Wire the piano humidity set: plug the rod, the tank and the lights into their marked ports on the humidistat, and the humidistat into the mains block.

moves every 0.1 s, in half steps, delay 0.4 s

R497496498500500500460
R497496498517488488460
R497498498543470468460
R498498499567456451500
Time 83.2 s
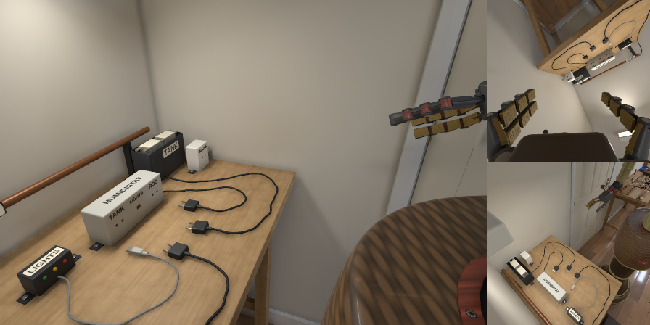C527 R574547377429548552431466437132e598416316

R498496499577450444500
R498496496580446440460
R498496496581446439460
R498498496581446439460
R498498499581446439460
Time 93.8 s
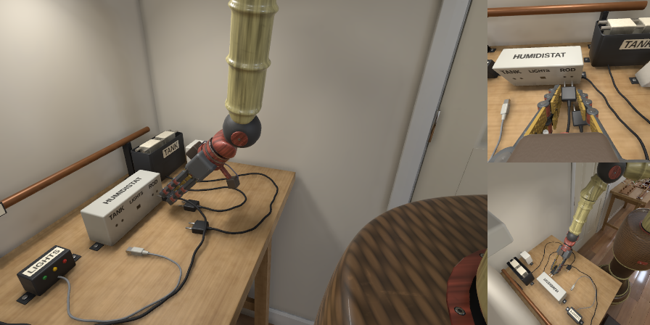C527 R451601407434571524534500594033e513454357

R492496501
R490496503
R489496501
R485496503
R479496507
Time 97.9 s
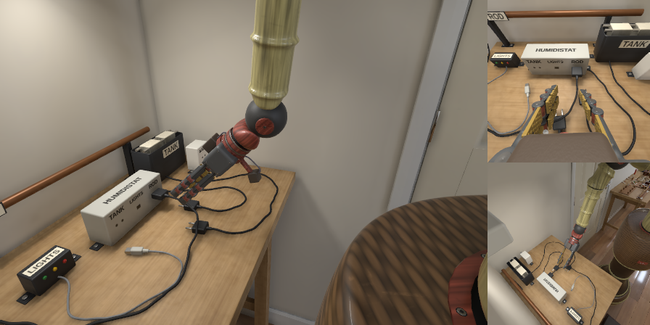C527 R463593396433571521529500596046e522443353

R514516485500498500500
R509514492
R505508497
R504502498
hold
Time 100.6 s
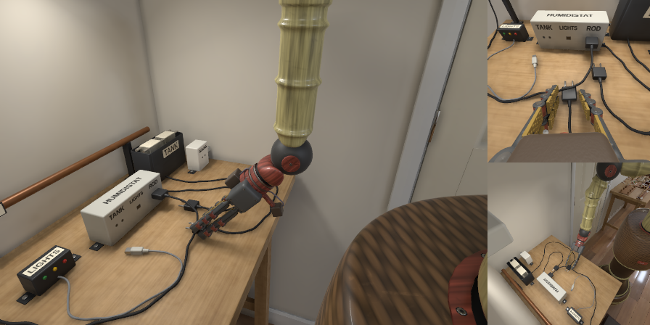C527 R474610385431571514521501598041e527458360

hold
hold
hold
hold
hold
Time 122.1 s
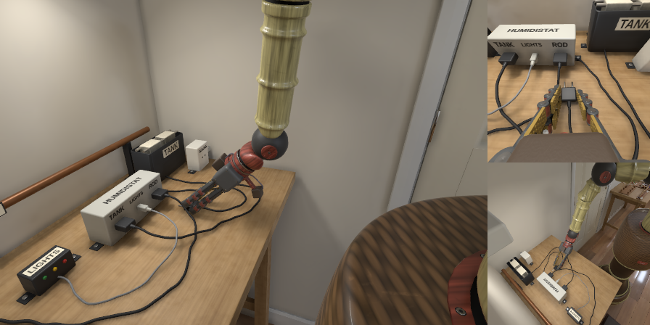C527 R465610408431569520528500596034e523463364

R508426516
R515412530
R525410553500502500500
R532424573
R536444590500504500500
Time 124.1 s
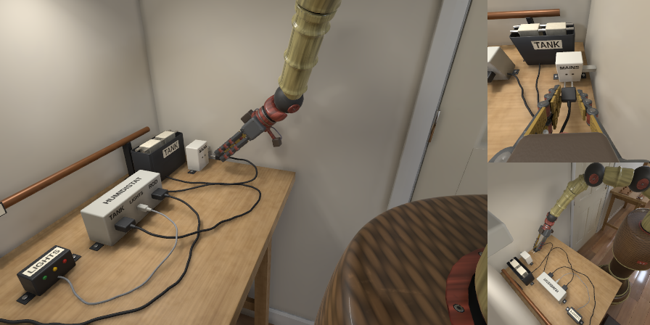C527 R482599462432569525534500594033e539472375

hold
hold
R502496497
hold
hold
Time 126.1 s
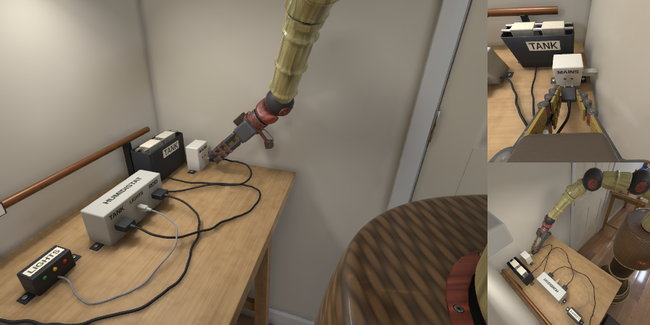C527 R476601464433569525535499594033e535476376

R489496501
R486494502
R483494502
R478494506
R474494507
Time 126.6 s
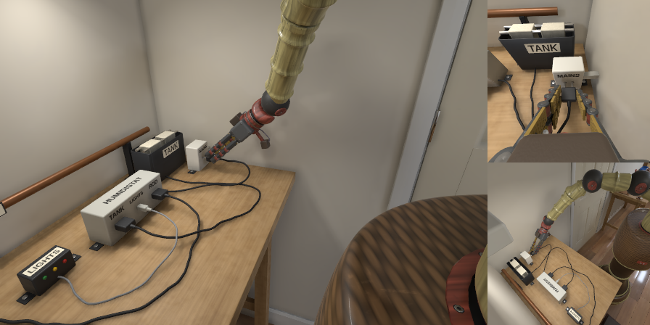C527 R474602465433569525535499594033e533477376

R475494506
R471494508
R464494510
R460492512
R463492512
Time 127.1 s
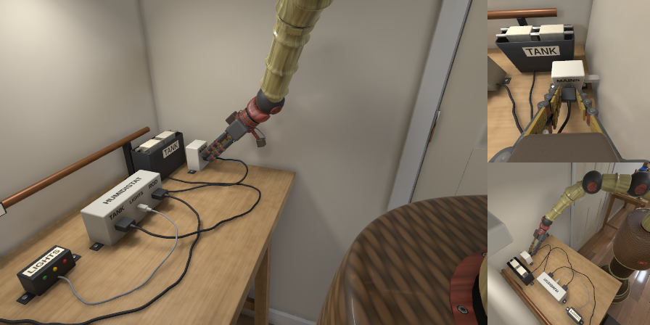C527 R471601467434570525535500594033e531479376

R463492512
R471492508
R482494504
R492494501
R498496496
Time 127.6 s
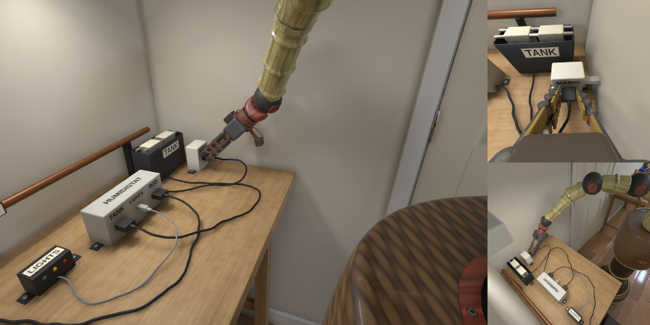C527 R470601467434571525535500594033e530480376

R502496494
R503494492
R503494492
hold
hold
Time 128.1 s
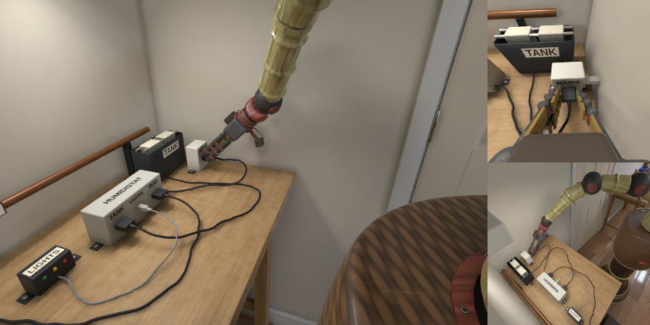C527 R470602467434570525535500594033e531479376

R502496494
R500496497500500500513
hold
hold
hold
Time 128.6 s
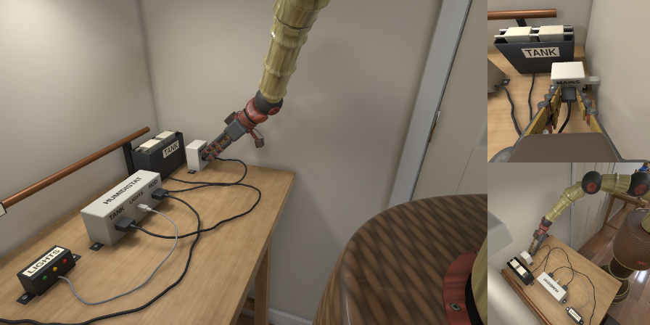C527 R470602467433570526535499593033e531478376

hold
hold
hold
hold
R505492497
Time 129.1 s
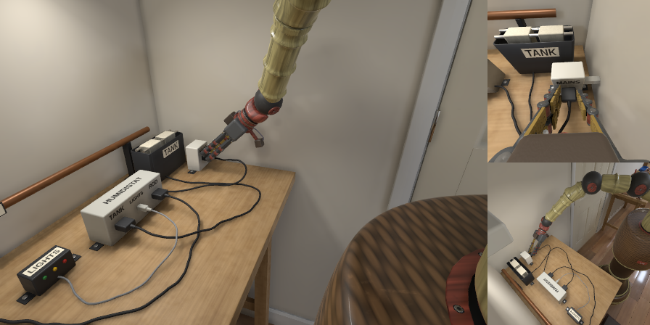C527 R470602467434570526536500593036e531479376

R515480491
R526464483
R539440470
R545422456500500500540
R539416447500498500540
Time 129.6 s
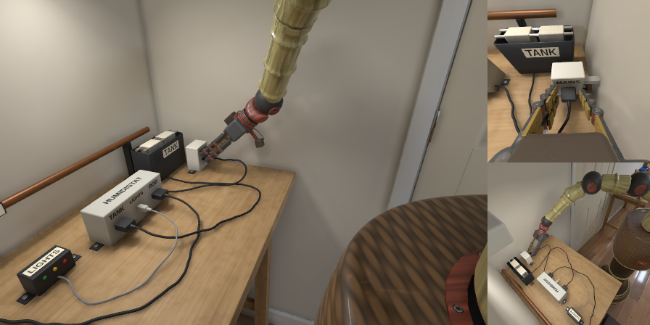C527 R470602467433570526536500593046e531479376

R529420444500498500540
R519432449498498499540
R511444457497500500540
R505460468499498502540
R504472478500498500540
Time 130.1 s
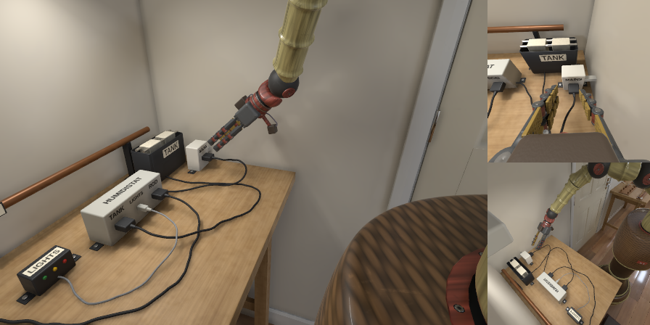C527 R480585457433570526536499593046e536460372

R504486488500498500540
R502492494499500502540
R501496496499500502540
R501496498500500500537
R502496497
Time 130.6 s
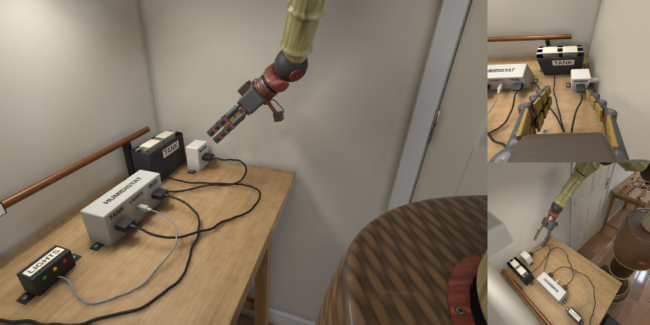C527 R482574449433570526535499593082e538445365

hold
hold
hold
hold
hold
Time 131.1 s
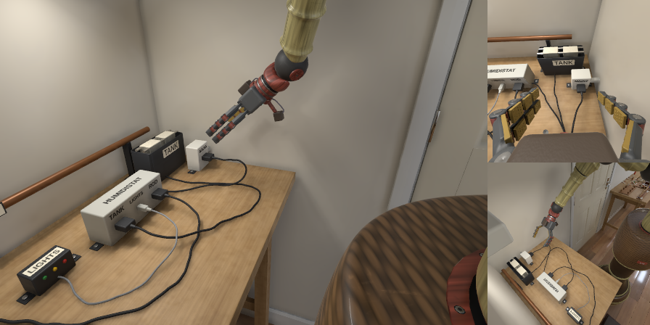C527 R482574449433570526535499594125e538445365

hold
hold
hold
hold
hold
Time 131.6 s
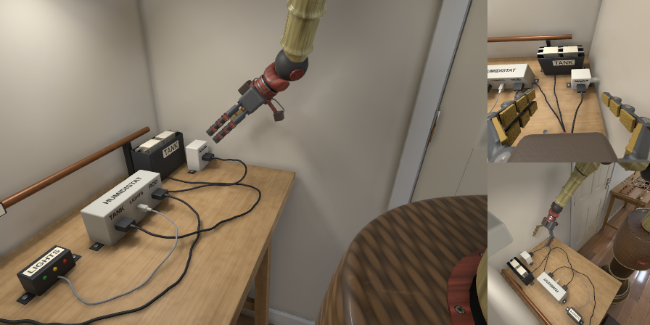C527 R482574449433570526535499594132e538444365

hold
hold
hold
hold
hold
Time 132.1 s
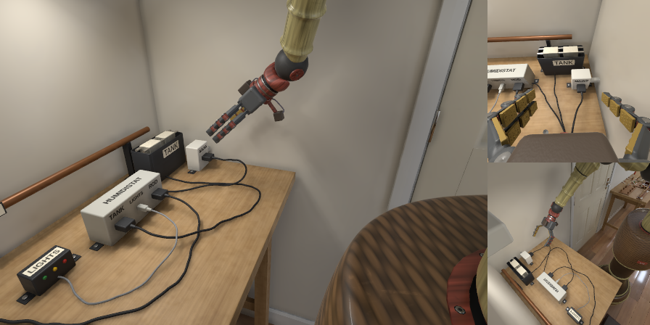C527 R482574449433570526535499594132e538444365

done
